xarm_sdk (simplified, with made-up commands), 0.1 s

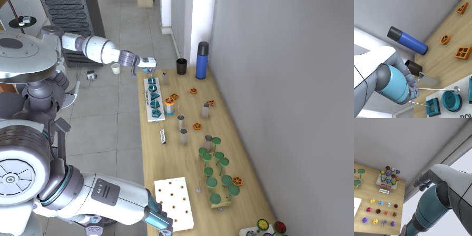R 407 -499 1447, 0 0 -100, 96 -27 0, 119, tips 21 -14 152, 30 130 154, 6 130 155. L 498 634 1011, 9 47 -88, -95 -21 -21, 0, tips 21 -46 153, 25 -65 155, 9 -55 83. Base. Camera 473 -688 1931, 10 68 -72, 99 -15 0
right.set_servo_cartesian([406.8, -499.5, 1446.8, -179.9, 0.1, 74.5])
right.set_gripper_position(850)
right.move_thumb(21.3, -13.6, 151.9)
right.move_index(29.9, 129.6, 153.6)
right.move_middle(5.8, 130.3, 154.5)
left.set_servo_cartesian([497.5, 634.2, 1011.5, -166.3, 25.4, -71.8])
left.set_gripper_position(0)
left.move_thumb(21.3, -46.2, 153.3)
left.move_index(25.2, -65.1, 155.3)
left.move_middle(8.8, -54.9, 83.4)
base.move(0.0, 0.0, 0.0)

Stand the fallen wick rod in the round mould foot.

right.set_servo_cartesian([406.5, -499.5, 1446.6, -179.9, 0.1, 74.5])
right.move_thumb(21.2, -13.5, 151.9)
right.move_index(30.0, 129.5, 153.6)
left.set_servo_cartesian([497.0, 632.9, 1011.5, -165.1, 31.5, -77.7])
left.move_thumb(22.3, -52.2, 151.5)
left.move_index(25.9, -59.8, 153.4)
left.move_middle(8.8, -54.9, 83.2)
base.move(-0.1, 0.2, 0.0)
